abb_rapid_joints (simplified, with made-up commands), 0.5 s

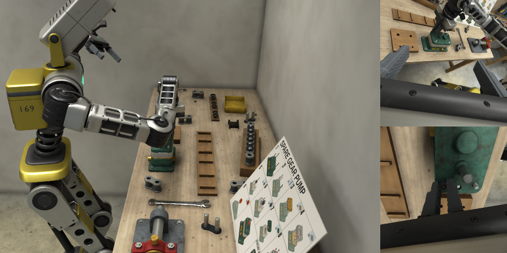R joints 70 9 -74 88 -110 102 164, 426 20 105, 0 0 -100, -100 -1 0, 12. L joints -23 50 85 143 -47 92 14, 220 271 350, 54 -70 -47, -59 -71 37, 110. Torso joints 422. Base. Camera 169 -1272 826, 23 85 -47, 97 -24 2
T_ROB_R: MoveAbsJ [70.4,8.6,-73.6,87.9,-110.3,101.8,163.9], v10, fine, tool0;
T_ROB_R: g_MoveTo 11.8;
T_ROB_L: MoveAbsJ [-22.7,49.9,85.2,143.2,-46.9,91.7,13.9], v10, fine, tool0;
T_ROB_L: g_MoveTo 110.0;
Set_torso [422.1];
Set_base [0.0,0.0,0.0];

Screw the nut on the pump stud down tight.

T_ROB_R: MoveAbsJ [70.8,8.7,-74.4,87.9,-109.7,101.2,157.2], v10, fine, tool0;
T_ROB_R: g_MoveTo 26.8;
T_ROB_L: MoveAbsJ [-22.8,49.9,85.3,143.2,-46.9,91.7,14.0], v10, fine, tool0;
Set_base [0.1,0.0,0.0];
